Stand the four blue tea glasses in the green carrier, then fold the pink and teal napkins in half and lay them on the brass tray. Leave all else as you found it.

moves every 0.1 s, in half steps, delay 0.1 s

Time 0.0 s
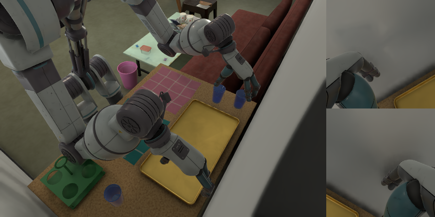C550 R513644311500600500582500443119t521486652i530630654m506630655e418672349 L569653402499600500418499557119t521514652i530370654m506370654e508662502

hold
B499501500
B495504501
B489509503
B483514504
B478519505
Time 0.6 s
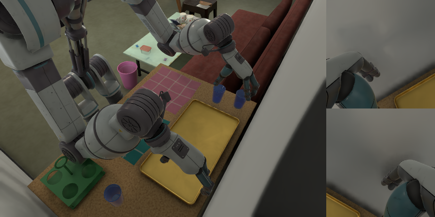C550 R512645313500600501582501443119t521486652i530630654m506630655e418672352 L569653404499600501417499556119t521513652i530370654m506370654e507662505

B474523506
B470526507
B466529508
B463532508
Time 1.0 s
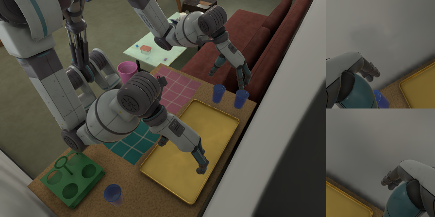C550 R511644329500600500583500445119t521486652i530630654m506630655e415672366 L565653421499600501416499555119t521514652i530370654m506370654e502662520

B460534509
B457536510
B456537510
B456538510
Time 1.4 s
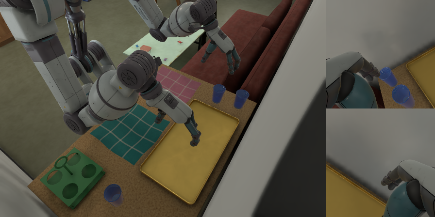C550 R507644352500600500585500447119t521486652i530630654m506630655e411672387 L559653446499600500415499553119t521514652i530370654m506370654e493662544

B456538510
B456538510
B457536510
B459535509
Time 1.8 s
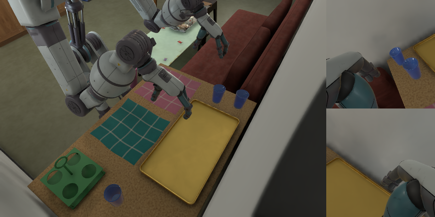C550 R503644379500600500586500450119t521486652i530630654m506630655e406672410 L552653474499600500413499550119t521514652i530370654m506370654e483662570

B462533509
B465530508
B469526507
B473523506
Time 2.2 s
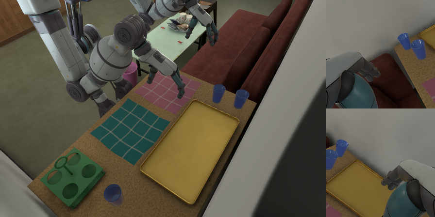C550 R498644403500600500588500452119t521486652i530630654m506630655e401672431 L545653499500600500412500548119t521514652i530370654m506370654e474662592

B478519505
B483515504
B488510503
B493506502
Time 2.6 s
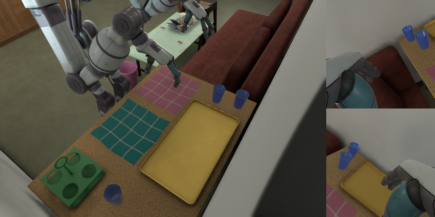C550 R495644416500600500588500453119t521486652i530630654m506630655e397672443 L540653514500600500411500546119t521514652i530370654m506370654e468662606

hold
hold
hold
hold
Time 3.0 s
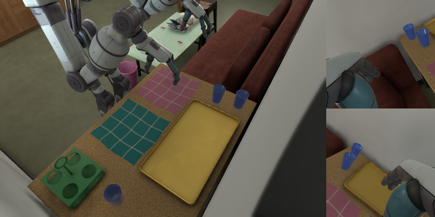C550 R495644419500600500589500454119t521486652i530630654m506630655e396672445 L540653516500600500411500546119t521514652i530370654m506370654e467662608

hold
R517504505498494500500t500501500i500499500m500499500e495494472
R540512507496486501500t500504501i500496501m500495500e492484441
R563520510494476499500t500508501i500492501m500492500e495474414
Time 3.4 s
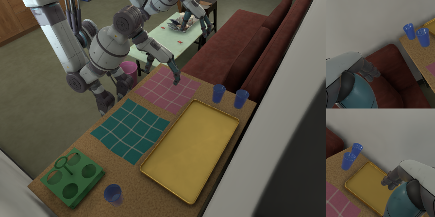C550 R496644419500600500589500455119t521487652i530629654m506630655e396671443 L540653516499600500411499546119t521514652i530370654m506370654e467662608

R577526513492470499500t500510501i500490501m500489500e508474430
R584526516492468499500t500511500i500489500m500489500
R589524519491466497500t500505500i500496500m500495500
R587528522491466497500t500505500i500497500m500495500
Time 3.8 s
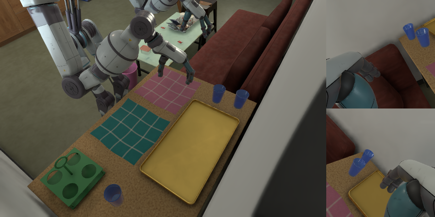C550 R512649421499600493596499473100t522498653i530618655m506619654e399666429 L540653515500600500411499546119t521514652i530370654m506370654e467662608

R587526520491466497500t500504500m500498500
R588526517491466497500t500510501i500494500m500496500
R588526517491466497500t500501500i500499500m500498500
R588526517491468497500i500499500m500499500
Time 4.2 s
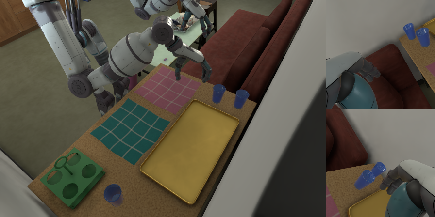C550 R530655424502599487600498498090t522504653i530614655m506614654e409662426 L540653516500600500411499546119t521514652i530370654m506370654e467662608

R588526517491468497500
R587526520491466497500
R584526518491466497500
R575524514491470497500
